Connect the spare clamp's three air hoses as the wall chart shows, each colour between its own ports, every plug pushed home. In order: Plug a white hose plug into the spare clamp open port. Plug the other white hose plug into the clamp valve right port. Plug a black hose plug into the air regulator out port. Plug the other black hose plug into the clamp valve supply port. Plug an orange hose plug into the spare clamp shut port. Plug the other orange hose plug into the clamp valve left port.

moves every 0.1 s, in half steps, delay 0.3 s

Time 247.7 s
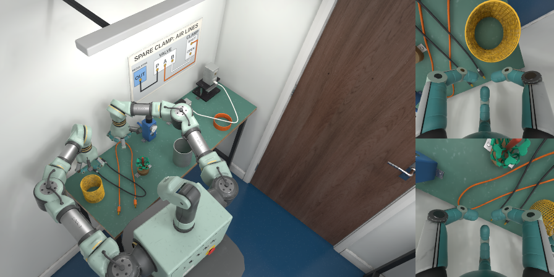C551 R441810487500600500437500422026t500479633i518511633m481511633e511741476 L412813452500600499443499418026t500521632i518489632m482490633e407749382

hold
L500498497503498500500
hold
hold
hold
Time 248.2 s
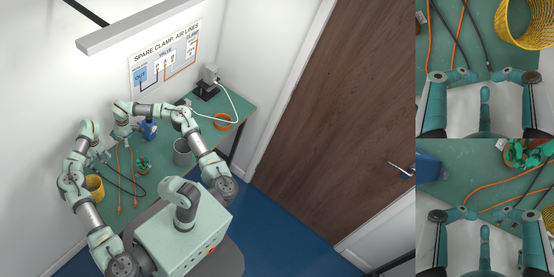C551 R442815493500600499439499421026t500479633i518511633m481511633e510745476 L415818463500600499458499409026t500521633i518489632m482490633e418753392

R502496496
hold
L501496494
L500496493
hold
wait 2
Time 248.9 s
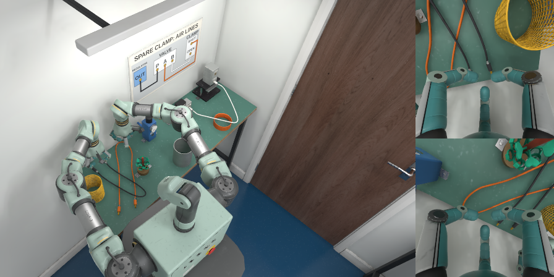C551 R442815492500600500439500421026t500479633i518511633m481511633e511745476 L415819463500600500459500409026t500521632i518489632m482490633e418753392

L502512496
L500528497
L500558500
L497580502500498500500
L497596502
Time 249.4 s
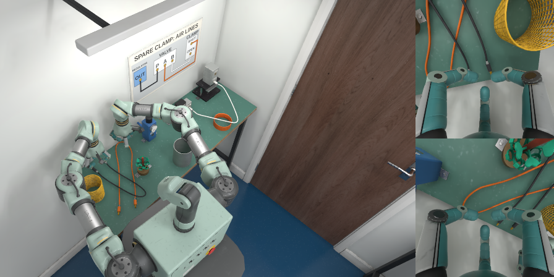C551 R442815492500600500439500421026t500479633i518511633m481511633e511745476 L414819463500600500459500409026t500521633i518489632m482490633e417753392

L498596501
L499582498
L502562496
L501538494
L501520494
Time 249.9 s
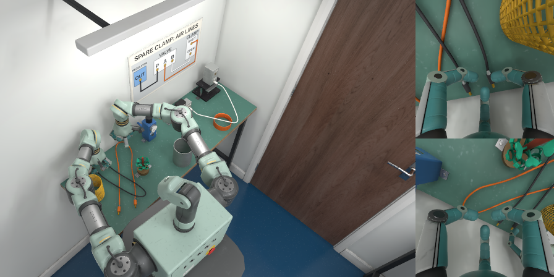C551 R442815493500600500439500421026t500479633i518511633m481511633e511745476 L414837464501600500460500409026t500521633i518489632m482490633e423764394

L501508494
hold
hold
hold
hold
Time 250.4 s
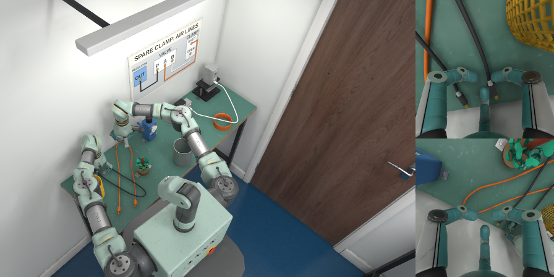C551 R442815492500600500439500421026t500479633i518511633m481511633e511745476 L413844464500600500460500408026t500521632i518489632m482490632e427769396

Li500500501
Lt500497501i498501501m502501501
Lt500495500i496502500m504502500
Li496502500
Lt500496500i496503500m504502500
Lt500502500i496502500m504502500
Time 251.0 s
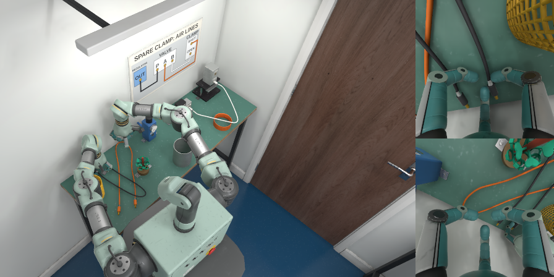C551 R442815492500600500439500421026t500479633i518511633m481511633e510745476 L413844464500600500460500408023t500519633i517490633m483490632e428769396

Li496502500m504502500
Li496502500m499500500
Li496502500
Li496502501
Li496502501
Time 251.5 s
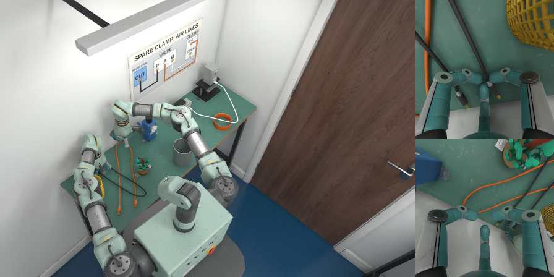C551 R442815492500600500439500421026t500479633i518511633m481511633e510745476 L413844464500600500460500409015t500518632i512493632m488492632e428769396

Li496502501
Li496503501
Li496503501
Li496503500
Lt500498500i499501499m502501500
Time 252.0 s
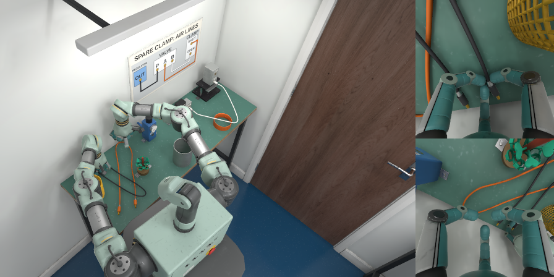C551 R442815492500600500439500421026t500479633i518511633m481511633e510745476 L414844464500600500460500409011t500519632i505497632m486492632e428769396

Lt500494498i495503496m506504497
Lt500491496i492505492m510506494
Lt500491495i490506491m510506493
L501498492
Lt500492496m507504495
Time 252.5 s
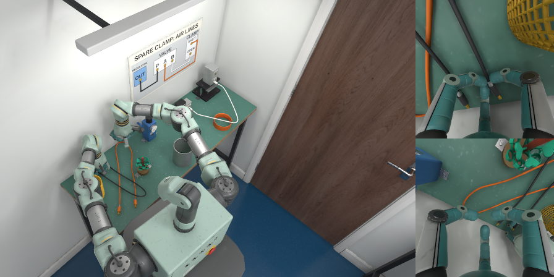C551 R442815492500600500439500421026t500479633i518511633m481511633e510745476 L414844464500600500460500409006t500517632i502498632m489493631e428769396

R499496496
R492498489 L503494493i490507492
R479500478 L501490494
R458506459 L499482491t500495498i493505495m504503498
R437510440503498500500 L494472485503500498500
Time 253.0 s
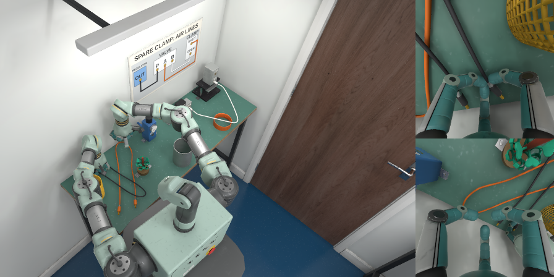C551 R442815492500600500439500421026t500479633i518511633m481511633e510745476 L414845464500600500460500409004t500515631i502498631m491494630e427769396

R422512426 L487466472506498495500
R415512421 L481462460511498492500t500494497i493506494m505503497
R427510430 L475460452513496491500
R443508445 L473460446515496489500
R468504466 L475462449515496489500
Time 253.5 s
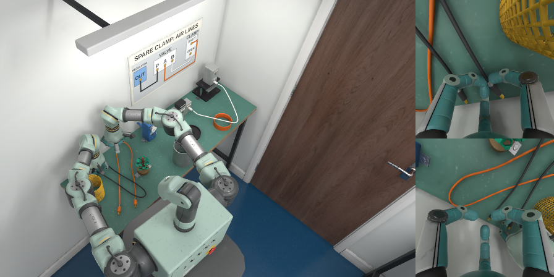C551 R431817483500600500439500420026t500479633i518511633m481511633e502746471 L412841462501600502460502408004t500516632i502497632m490494631e422768393

R485500483 L479466454513498491500
R498498494 L485474466510498493500
L491482477505500494500
L496490488502500496500
hold
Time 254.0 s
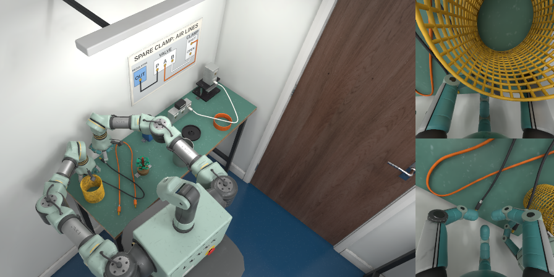C551 R421819474500600501439501421026t500479633i518511633m481511633e491748462 L407833453508599512463514408004t500516632i502497632m491494631e404765376

hold
hold
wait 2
R505496496 Li492506494
L503498500
hold
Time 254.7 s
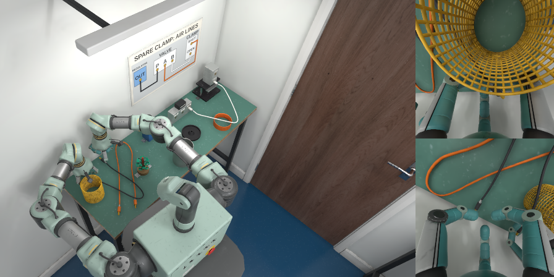C551 R421819474500600501439500420026t500479633i518511633m481511633e491749462 L406832451510599514463517409004t500516632i502497632m491494631e401765372

hold
Lt500493497
hold
hold
R503512498500498500500
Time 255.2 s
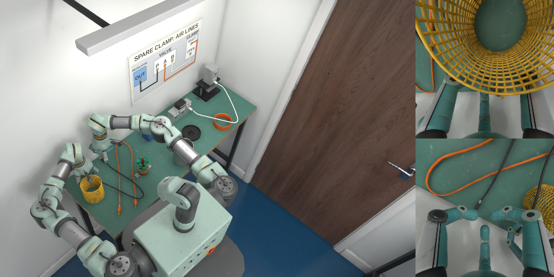C551 R421818474500600501439500420026t500479633i518511633m481511633e491748463 L406832451510599514463517409004t500516632i502497633m491494631e401765372

R502530499500494500500
R498558501500490500500
R496580505498486501500
R498594504497486500500
R498596504500486500500
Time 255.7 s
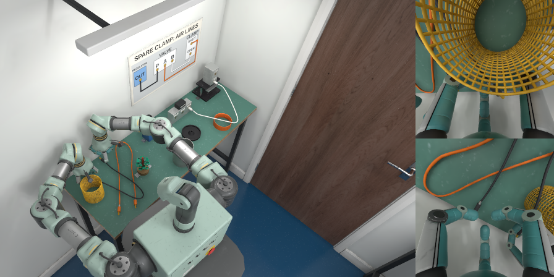C551 R421822474500600501441500419026t500479633i518511633m481511633e491750462 L406832451510599514463517409004t500515633i502497633m490494631e401765372

R500582500500490500500
R503562500
R504538499
R505520496
R505508496
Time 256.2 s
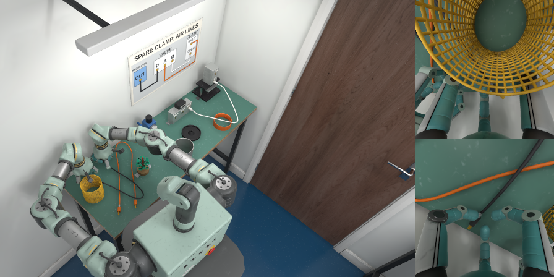C551 R420840475500600499449500414026t500479633i518511633m481511633e486762456 L406832451510599514463517409004t500515633i502497633m490494631e401765372

hold
Ri501500500
Rm500499500
hold
hold
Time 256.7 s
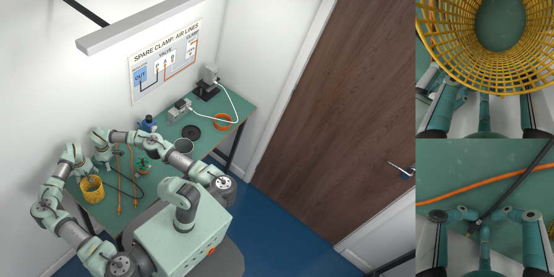C551 R420844475500600499449500414026t500479633i518510633m482511632e485766454 L406832451510599514463517409004t500515633i502497633m490494631e401765372

Rt500505500i496498500m504498500
hold
Ri496498500m504498500
Rt500503501i496498501m504498501
Rt500503501i496498501m504498501
Rt500498500i496498500m504498500
Ri495497500m499500500
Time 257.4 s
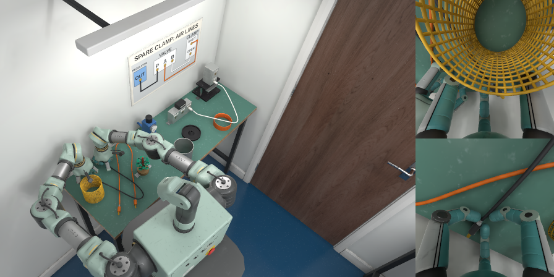C551 R419844475500600500449500414018t500484632i515509632m485509632e485766454 L406832451510599514463517409004t500515633i502497633m490494631e401765372

hold
Ri496497500
Ri496497500
Ri496497500
Ri496498500
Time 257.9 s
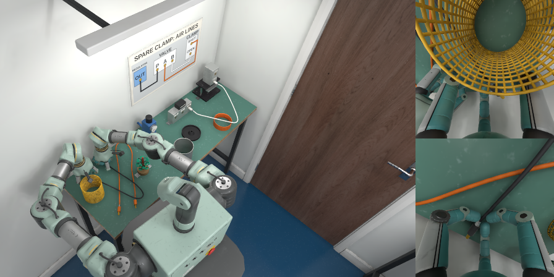C551 R419844475500600499449500414012t500483632i509506632m488507632e485766454 L406832451510599514463517409004t500515633i502497633m490494631e401765372

Ri496498500
Ri496498500
Ri496497500
Rt500501500i500499500m500500501
Rt500504499i497498497m504498498
